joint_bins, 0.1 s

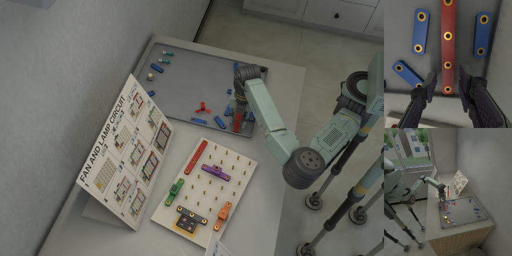R joints -71 98 82 128 78 91 28, 598 36 41, 0 0 -100, -100 -7 0, 34. Torso joints 577. Base. Camera 554 939 1227, 14 -56 -82, -96 -28 3

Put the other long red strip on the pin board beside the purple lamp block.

128 127 130 128 130 127 128 73 128 128 128 128
